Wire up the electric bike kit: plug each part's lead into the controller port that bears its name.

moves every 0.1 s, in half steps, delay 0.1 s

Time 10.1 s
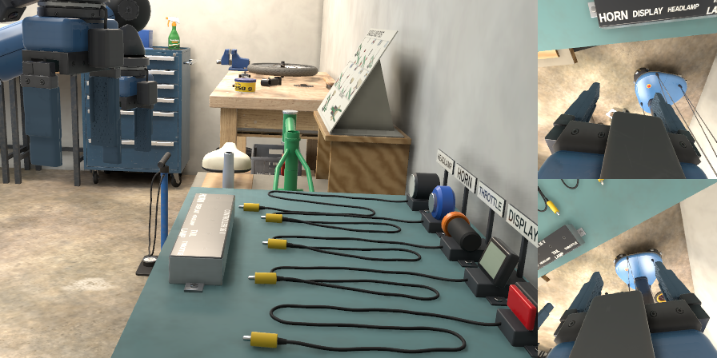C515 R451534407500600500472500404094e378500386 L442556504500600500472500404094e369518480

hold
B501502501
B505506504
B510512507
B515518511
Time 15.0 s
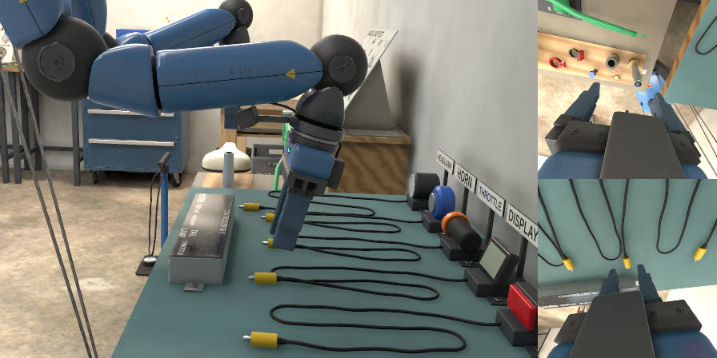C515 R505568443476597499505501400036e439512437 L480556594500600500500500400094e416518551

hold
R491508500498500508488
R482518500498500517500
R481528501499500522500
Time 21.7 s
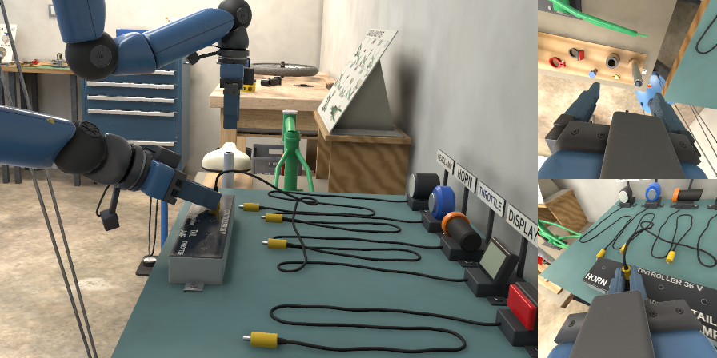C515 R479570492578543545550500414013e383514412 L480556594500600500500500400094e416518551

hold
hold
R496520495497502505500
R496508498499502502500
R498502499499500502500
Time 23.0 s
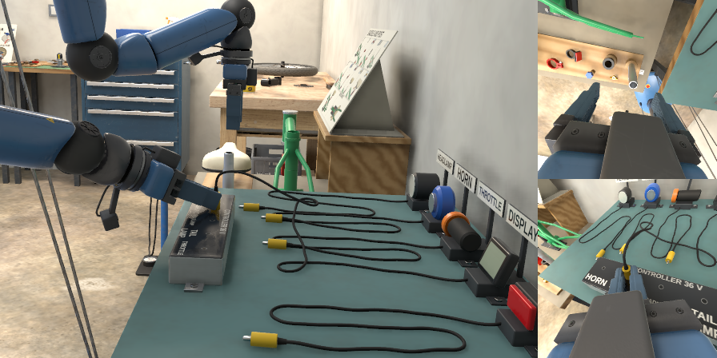C515 R479570492579542545549500413013e383514411 L481556591500600500500500400094e416518549

L530496414499502502460
L532496415498504499462
L532498415498504499500
L533496413
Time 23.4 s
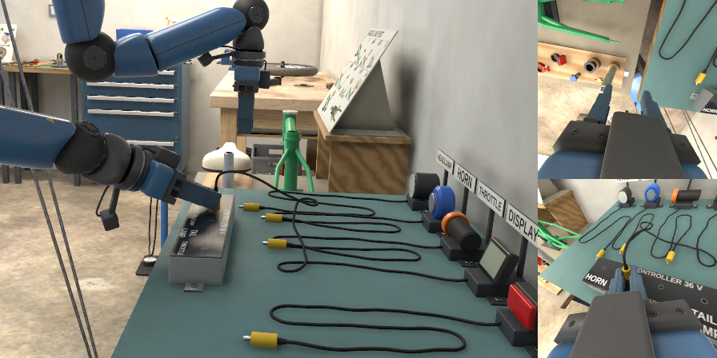C515 R479570492579542545550500413013e383514411 L489555571499600500498500400045e417518546

L531496412499502502500
L532498415
L532496415498504499500
L532496415498504499500
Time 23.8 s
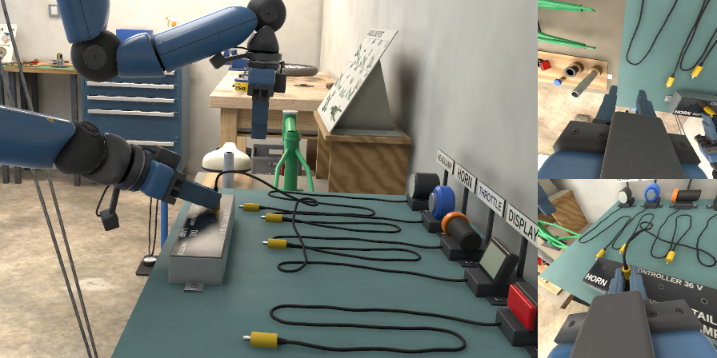C515 R479570492579542545550500413013e383514411 L497555552498600501496501400036e421518543

L532496415499504502500
L532496415
L532496415498502499500
L530498418498504499500
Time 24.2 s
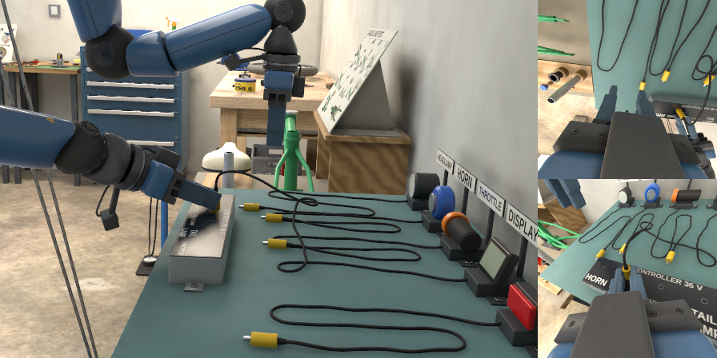C515 R479570492579542545550500413013e383514411 L504554533497600501493501400036e429516539

L523498435499504502500
L515498456
L507498479
hold
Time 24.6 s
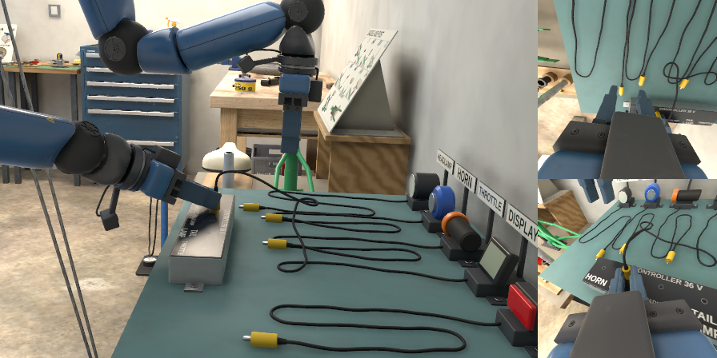C515 R479570492579542545550500413013e383514411 L510554518496600501491500400036e436513534

hold
hold
hold
hold
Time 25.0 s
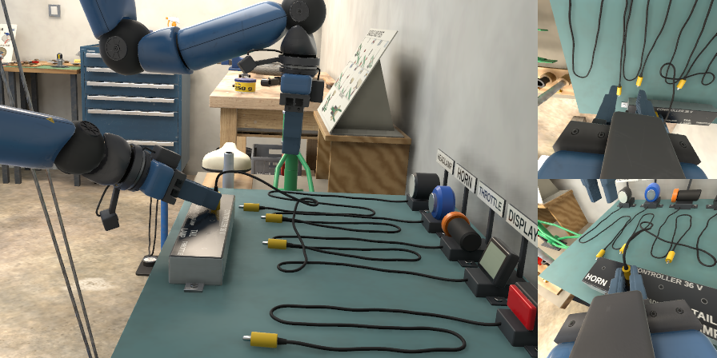C515 R479570492579542545550500413013e383514411 L510554518497600500491500400036e436513534

hold
L497498501
hold
hold
R498498499500500500500
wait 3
